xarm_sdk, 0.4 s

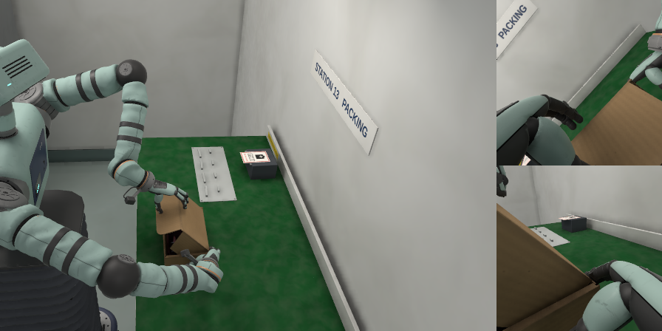R 530 -109 66, -41 58 -70, 81 58 1, 81, tips 12 -11 103, 18 91 103, 4 90 106. L 453 -7 190, 25 1 -97, -97 -1 -25, 63, tips 12 -1 104, 18 -76 105, 4 -77 105. Base. Camera 399 -1019 1123, 21 78 -59, 98 -19 11
right.set_servo_cartesian([530.0, -108.9, 65.6, 179.5, -45.4, 126.0])
right.set_gripper_position(850)
right.move_thumb(12.3, -10.7, 103.1)
right.move_index(17.8, 91.1, 103.5)
right.move_middle(3.5, 89.7, 105.5)
left.set_servo_cartesian([452.5, -7.0, 189.7, -165.6, 0.2, -89.1])
left.set_gripper_position(665)
left.move_thumb(12.4, -0.6, 104.2)
left.move_index(18.1, -76.1, 105.3)
left.move_middle(3.6, -76.6, 105.1)
base.move(0.0, 0.0, 0.0)

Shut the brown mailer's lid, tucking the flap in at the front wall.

right.set_servo_cartesian([528.8, -108.3, 65.1, 179.6, -45.5, 126.2])
right.move_thumb(12.4, -10.9, 103.5)
right.move_index(17.8, 87.5, 104.5)
right.move_middle(3.6, 89.9, 105.5)
left.set_servo_cartesian([465.3, -6.9, 166.6, -169.4, 0.0, -89.1])
left.set_gripper_position(638)
left.move_thumb(12.3, -3.8, 105.1)
left.move_index(18.1, -76.3, 105.3)
left.move_middle(3.7, -77.0, 105.1)
base.move(0.0, 0.1, 0.0)
